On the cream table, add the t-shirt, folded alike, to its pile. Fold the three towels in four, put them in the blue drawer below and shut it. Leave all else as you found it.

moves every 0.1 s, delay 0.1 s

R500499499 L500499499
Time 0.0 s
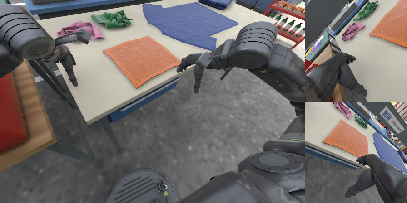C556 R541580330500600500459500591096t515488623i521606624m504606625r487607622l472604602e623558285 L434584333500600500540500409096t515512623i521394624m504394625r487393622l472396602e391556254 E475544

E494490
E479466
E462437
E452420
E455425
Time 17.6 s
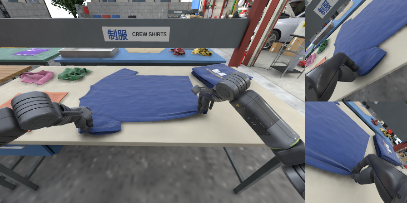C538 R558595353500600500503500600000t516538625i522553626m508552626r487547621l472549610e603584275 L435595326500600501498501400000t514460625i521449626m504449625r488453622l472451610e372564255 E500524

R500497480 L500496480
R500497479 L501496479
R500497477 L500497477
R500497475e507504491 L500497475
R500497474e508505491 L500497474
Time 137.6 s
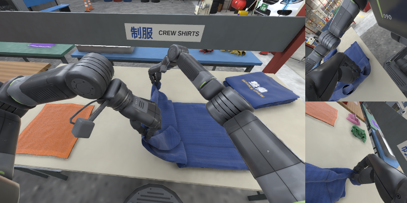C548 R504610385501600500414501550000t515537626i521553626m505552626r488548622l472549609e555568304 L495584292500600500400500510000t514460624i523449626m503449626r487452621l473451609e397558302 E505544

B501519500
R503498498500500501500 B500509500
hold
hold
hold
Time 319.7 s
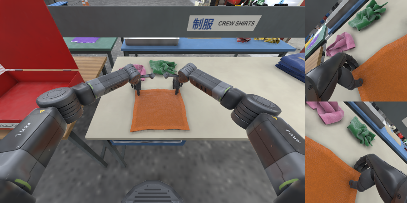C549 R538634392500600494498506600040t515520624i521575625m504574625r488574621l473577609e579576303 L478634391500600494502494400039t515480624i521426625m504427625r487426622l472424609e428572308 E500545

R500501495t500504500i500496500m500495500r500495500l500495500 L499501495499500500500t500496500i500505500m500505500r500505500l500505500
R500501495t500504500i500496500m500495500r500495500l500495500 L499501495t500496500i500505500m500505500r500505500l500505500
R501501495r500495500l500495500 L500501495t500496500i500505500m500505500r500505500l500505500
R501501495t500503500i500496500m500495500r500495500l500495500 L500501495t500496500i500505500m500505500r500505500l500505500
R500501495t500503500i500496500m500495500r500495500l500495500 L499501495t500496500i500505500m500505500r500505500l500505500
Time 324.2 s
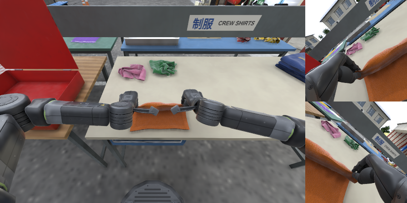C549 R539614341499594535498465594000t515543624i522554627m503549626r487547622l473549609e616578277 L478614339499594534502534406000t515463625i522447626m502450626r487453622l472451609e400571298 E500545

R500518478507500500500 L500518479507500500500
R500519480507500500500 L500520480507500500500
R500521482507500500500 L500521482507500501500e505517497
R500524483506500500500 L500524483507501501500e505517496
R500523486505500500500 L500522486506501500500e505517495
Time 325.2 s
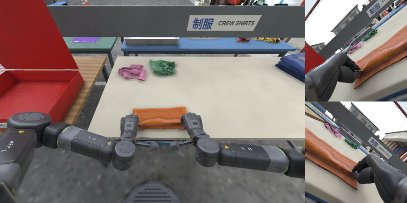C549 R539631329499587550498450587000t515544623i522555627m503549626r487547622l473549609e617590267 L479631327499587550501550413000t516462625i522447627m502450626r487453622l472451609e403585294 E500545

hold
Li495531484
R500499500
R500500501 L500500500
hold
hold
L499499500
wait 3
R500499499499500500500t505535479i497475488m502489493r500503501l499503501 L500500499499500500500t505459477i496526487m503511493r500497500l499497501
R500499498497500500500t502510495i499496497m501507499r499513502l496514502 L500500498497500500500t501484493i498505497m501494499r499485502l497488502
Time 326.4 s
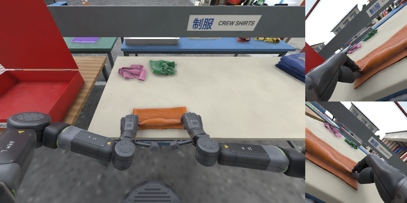C549 R539631329499587549498451587000t515544623i522555627m503549626r487548622l472549610e617589267 L479631328499587550502550413000t516462625i522446627m502450626r487453622l472451609e403585294 E500545

R500499498495500500500t500479501i499519500m500525500r498531502l498527502 L500499498495500500500t499516500i499479501m500474500r499470501l499470501
R500499497493500500500t499466502i499527499m500528500r500529500l500528500e500493506 L499499498493500500500t499528500i499472499m501470500r500471500l501468499
R499499497493500500500t500461501i499527498m500522499l503522498 L499499497492500500500t500533499i499471497m502474498r501482499
R499499497493500499500t500479500i500514499m500514499r502509498 L499499496492499499500t500519499i500486497m501487498r501489498l502490498
R499500496492500499500i500504499m500506499r501505498l502506498 L499500496492500499500t500511499i500496499m500496499
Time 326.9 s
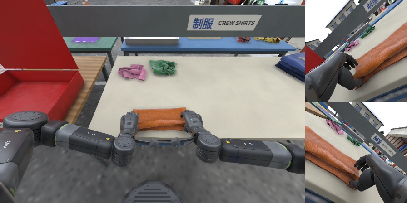C549 R539631328499592539498461592054t515513624i521584625m504580625r487580623l472583610e617587269 L479631326499592539502539408056t515487624i521416625m504417625r487420622l472416609e402583294 E500545

R500501496492500500500t499494500i500499500 L500501496493500500500i500501501
R500501496492500500500 L500501496493500500500e499494502
R500500497492500500500r500501500l500501500 L500500496493500500500t499504500
R499500497492500499500t500496500 L499500497492500500500
R499500497493500499500 L499500497492500500500t499503501
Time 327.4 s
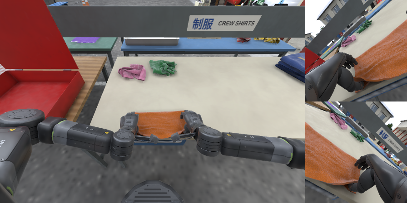C549 R539631326499597525498475597059t515509624i521583625m504583625r488583621l473586609e617585271 L478632324499597526502526403060t515491624i521417626m504417625r487417621l472415609e401581295 E500545

R499500496493500500500 L499500497493500500500
R500499496493500500500t500499500 L500499497493500500500t500500501
R500499497494500500500 L500499497494500499500
R500499498496500500500t500501500 L500499498496500499500t500498500
Rt500503500 L499499498498500500500t500497500
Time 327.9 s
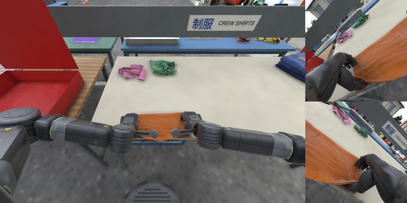C549 R539632324499599514498486599060t515508624i521583625m504583625r488583621l473586609e617583272 L479632322500599515502515401060t515492625i521417626m504417625r487417621l472415609e400579295 E500545

L499499499
hold
hold
R500499497499500500500 L500499497
R500499493 L500499494499500500500
R500499490498500499500 L500500490498500500500
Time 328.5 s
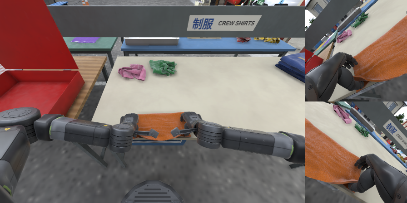C549 R539632322499599513498487599057t515510624i521583625m504583625r488583621l473586609e617583272 L478632321500599513502513401058t515490625i521417626m504417625r487417621l472415609e400580295 E500545

R500499488497500499500 L500500487497500500500
R499499487497500500500 L500500486497500500500
R499499486497500500500 L500499486497500500500e500499501
R500500486497500500500 L499499487497500500500
R500499486497500500500 L499499487497500500500
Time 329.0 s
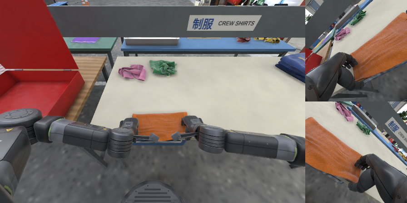C549 R539632317500600509498491600057t515510624i521583625m504583625r488583621l473586609e618583272 L479632315500600509502509400058t515490625i521417626m504417625r487417621l472415609e400581295 E500545

R500500486497500500500 L500500486497500500500
R499499486497500500500 L500499486497500500500
R499499488e501498501 L500499489
R500499492498500500500 L500499492498500500500
hold
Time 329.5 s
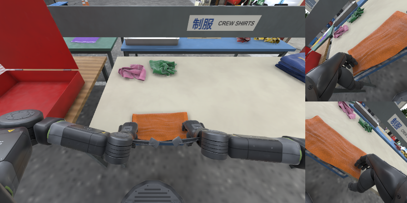C549 R539632310500600504498496600057t515510624i521583625m504583625r488583621l473586609e619582271 L478632308500600504502504400058t515490625i521417626m504417625r487417621l472415609e401582294 E500545

R500499499 L500499498
hold
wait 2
R499491504500499500500t500505500i500495500m500495500r500495500l500495500 L499492504500501499500t500497500i500505500m500505500r500505500l500505500
R499484509500497500500 L499484509500503499500
R500481511500493500500t500505500i500495500m500495500r500495500l500495500 L499481513500507500500t500496500m500505500r500505500l500505500e491480502
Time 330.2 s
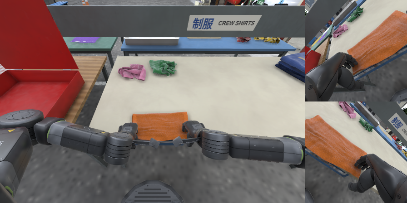C549 R539630311499600503497497600053t515513624i521580625m504580625r488581621l473583609e619581271 L478630309500600503501503400054t515488625i521419626m504419625r487419621l472418609e400580294 E500545

R501483509500490499500t500504500i500496500m500497500r500496500l500497500 L500483514500511500500t500496500i500504500m500504500r500504500l500503500
R502485507500487500500t500510499i500495500m500497500r500494500l500494500 L502486513500514500500t500496500
R504488505500486500500t500501500i500499500m500499500r500499500l500499500 L504488512500516500500t500500499i500501500m500501500
R506489504500486500500t500507499i500496499m500497499 L506489511500516500500t501492499i500505499m500503500
R507490503499486500500t500497500i500501500m500501500l500502500 L507490511499516500500t500498500i500501500m500501500
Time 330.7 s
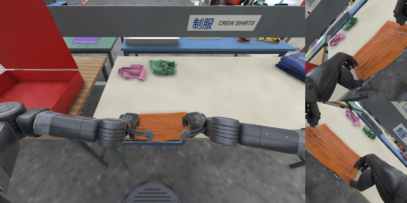C549 R541622315500600503476497597040t515520624i521575625m504576625r488575621l473577609e624573268 L480623316500600503478503402045t515484624i521424626m504424625r487424621l472422609e394571294 E500545

R507492503499485500500m500501500 L509491510499516500500
R508493503499485499500t500496501 L509493510499516500500i500498500m500499500
R508493503500486500500 L510494509500515500500e500489502
R507494502500486500500 L511494509500515500500e502488504
R506495501499485500500 L513495509500516500500
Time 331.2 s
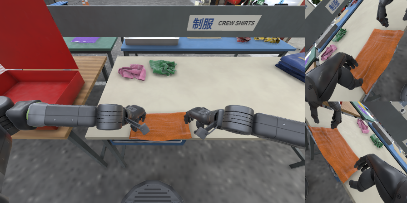C549 R544619316500600501454499589043t515518624i521575625m504576625r488577621l473578609e628567262 L484619320500600501454501411042t515482625i521425625m504425625r487424621l472422609e393566294 E500545

R506497501499485500500 L513496509499516500500
R504497501500486500500 L512497510499516500500
R502498500500486500500 L512498510499516500500
R501498499500485500500 L513499510499516500500
R500499499500485501500 L514499512500516500500
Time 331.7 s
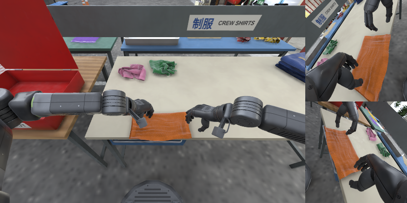C549 R547618317500600500433499574043t515518625i521575625m504576625r488577621l473578609e630563258 L491618326500600500431500428042t515482625i521424625m504425625r487424621l472422609e396562297 E500545

R500499499501484501500 L514499514500516501500
R499500498501484501500 L515500515500516501500
R499500498501484501500 L516500515500516500500e518493511
R498500498500484502500 L517500515500515500500
R499499498500484502500 L518499514500515501500
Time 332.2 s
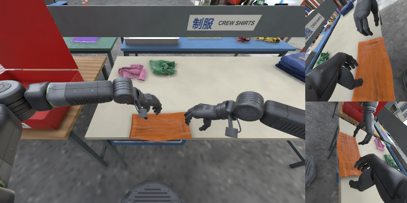C549 R547618316497600501413497550043t515518625i521575625m504576625r488577621l473578609e630563258 L500618334499600499412498453042t515482625i521424625m504425625r487424621l472422609e405559303 E500545

R499500498501484502500e498498505 L519500513500516501500
R498500498501484501500 L520500512500516500500
R498500498501484501500 L521501510500516500500
R498500498501484501500 L523500507501516500500
R498501498501485501500 L524500505501515500500
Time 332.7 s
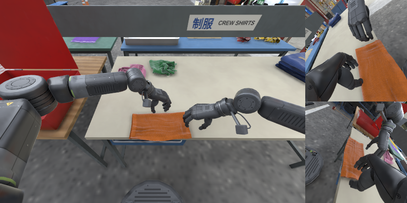C549 R546618316494600500403494525043t515518625i521575625m504576625r488577621l473578609e629563260 L510619340497600499403497477042t515482625i521424625m504425625r487424621l472422609e416560307 E500545

R497502498500488501500 L526502502500512500500
R496504499500492501500 L529503500500508500500
R496506499500495500500 L532505500500505500500e534503505
R495508499500496500500 L535508500501504500500e538503504
R495510499501497500500 L538511499501504500500e541506502
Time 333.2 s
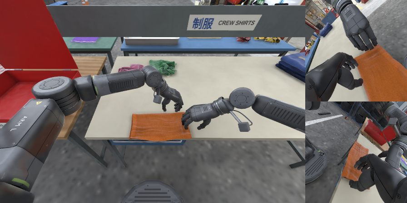C549 R545621315493600500400493506043t515518625i521575625m504576625r488577621l473578609e627566264 L527621341497600500400497496042t515482625i521424625m504425625r487424621l472422609e436564311 E500545

R495512499501497500500 L539512498500503500500
R495510499500497500500 L533510499500502500500
R495507499500498500500 L524507499501502500500
R497503499 L512503499
hold
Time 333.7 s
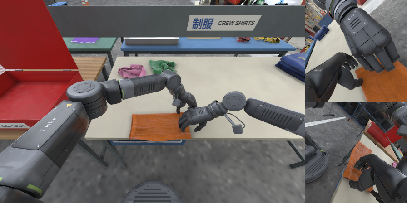C549 R542626315492600500400492501043t515518625i521575625m504576625r488577621l473578609e625568266 L543627341496600500400496501042t515482625i521424625m504425625r487424621l472422609e452568310 E500545

L499498500500500499500
hold
hold
L499499499
R499501499 L499500499
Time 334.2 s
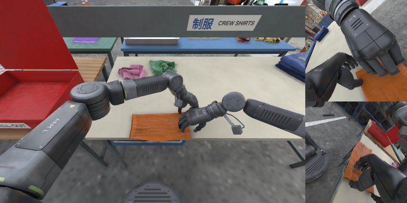C549 R542627315492600500400492501043t515518625i521575625m504576625r488577621l473578609e625568266 L544627341497600500400497502042t515482625i521424625m504425625r487424621l472422609e452568310 E500545

R499503499 L498503499
R498507499 L498507499
R498510499 L498510499
R498512499 L499512499
R498512499 L499512499
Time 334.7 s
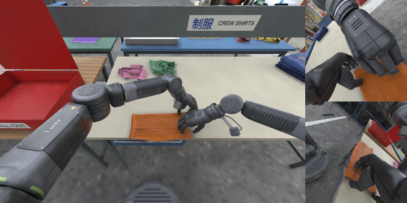C549 R542631315492600500400492502043t515518625i521575625m504576625r488577621l473578609e625570267 L543631341497600500400497502042t515482625i521424625m504425625r487424621l472422609e452571309 E500545

R498511499 L499511499
R498508499 L498508499
R498505500 L498505499
Rm500500501
Lt500501500
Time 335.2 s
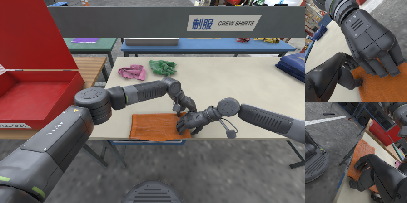C549 R542634316492600500400492501043t515517625i521575625m504575625r488577621l473578609e624572268 L543634342497600500400497502042t515482624i521424625m504425625r487424621l472422609e453573309 E500545

hold
Rt499502500i500501501
Rt499504499i500498500m500498500r500497500l500498500 Lt501498500i500502500m500503500r500502500l500503500
R499503499t500506500i500495500m500495500r500495500l500496500 L497503500t501496500i500504500m500505500r500505500l500505500
R497503499i500494500l500495500 L496503500i500504500l500505500
R497503499t500504500m500495500r500495500l500495500 L495503499t500496500i500504500m500505500r500505500l500505500
R497503499t500505500i500495500m500495500r500495500l500495500 L495503499t500496500i500504500m500505500r500505500l500505500
